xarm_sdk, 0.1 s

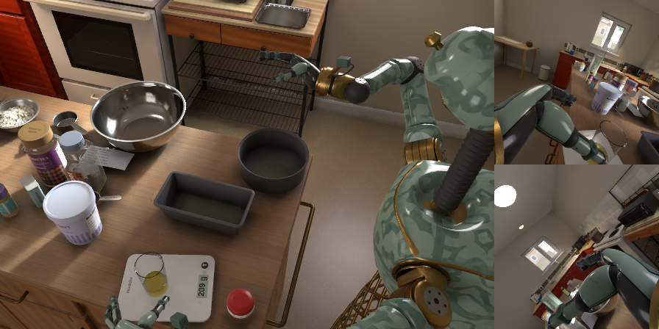R 456 -206 411, 85 52 9, 52 -85 -2, 81, tips 13 -10 103, 18 89 104, 3 90 105. L 569 290 176, 31 -85 -42, -94 -34 0, 81, tips 13 11 103, 18 -88 104, 3 -90 105. Camera 265 560 947, 20 -65 -74, -95 -30 0
right.set_servo_cartesian([455.6, -205.9, 411.2, -15.4, -84.7, -133.1])
right.set_gripper_position(850)
right.move_thumb(12.6, -10.3, 103.3)
right.move_index(17.8, 89.0, 104.3)
right.move_middle(3.4, 89.6, 105.3)
left.set_servo_cartesian([568.9, 290.4, 175.6, -180.0, -65.0, -70.0])
left.set_gripper_position(850)
left.move_thumb(12.7, 10.7, 103.2)
left.move_index(17.6, -88.5, 104.5)
left.move_middle(3.2, -89.6, 105.5)

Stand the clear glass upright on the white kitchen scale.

finish()
